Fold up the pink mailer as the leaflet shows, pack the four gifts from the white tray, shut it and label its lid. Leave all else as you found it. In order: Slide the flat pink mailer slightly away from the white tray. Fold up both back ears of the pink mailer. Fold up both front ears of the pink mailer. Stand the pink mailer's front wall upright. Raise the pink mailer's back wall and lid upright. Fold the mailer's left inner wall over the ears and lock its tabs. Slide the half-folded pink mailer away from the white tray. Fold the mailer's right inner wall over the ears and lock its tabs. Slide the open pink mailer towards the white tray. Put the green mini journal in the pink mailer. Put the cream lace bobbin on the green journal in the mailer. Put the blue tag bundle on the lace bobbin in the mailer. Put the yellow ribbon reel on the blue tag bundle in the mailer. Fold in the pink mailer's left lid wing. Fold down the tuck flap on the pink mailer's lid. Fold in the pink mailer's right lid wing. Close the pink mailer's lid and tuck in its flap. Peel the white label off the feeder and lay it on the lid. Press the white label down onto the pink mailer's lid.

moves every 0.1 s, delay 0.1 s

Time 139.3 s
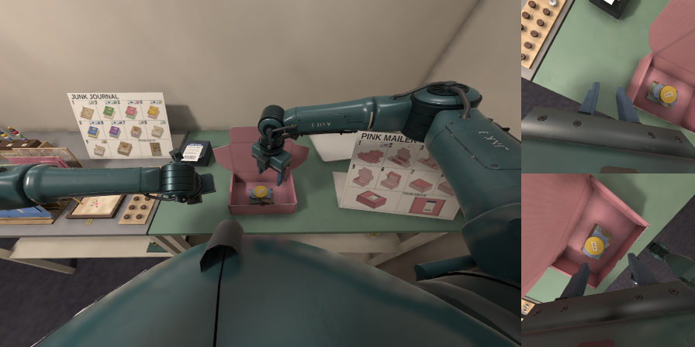C550 R508613346502600501575499434068e576540324 L451614335488587548597500524030e388547288 E491550

R503460518509475504500 L504491509498526501500
R503453520510471505500 L505489510497530501500
R502455519510471505500 L505489510497530502500
R502458519510472505500 L505489512497530502500e494482496
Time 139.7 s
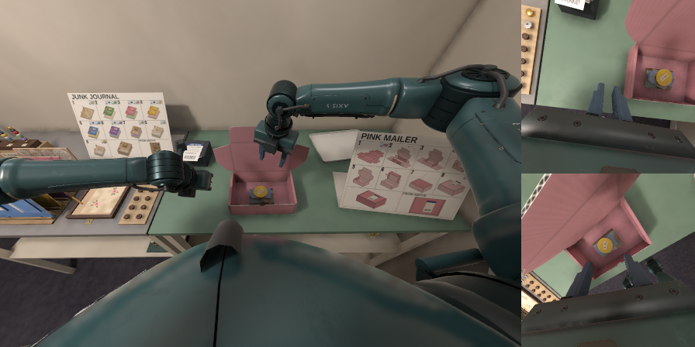C550 R509597353493599513593511464056e582533322 L453610339504589546599502488015e385543285 E491550

R501462517510472505500 L505488513497530502500e496481498
R500468515510471504500 L505485517498530502500
R499472514510471504500 L506482524497530502500
R498477512510471505500 L507478532497531502500
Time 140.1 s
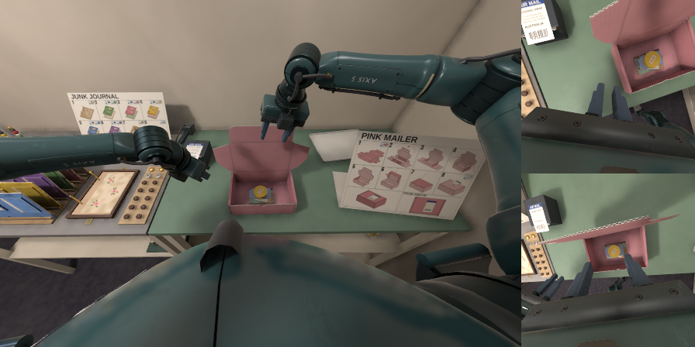C550 R509579361477595522597520515056e590528318 L456602347521591536580504440015e385534286 E491550

R498481511510471505500e513499493 L507476539497531502500
R498485509510472505500e509500495 L506479542497531502500
R497487508510472505500 L505486542498530501500
R497492507509474504500 L503497539498528501500
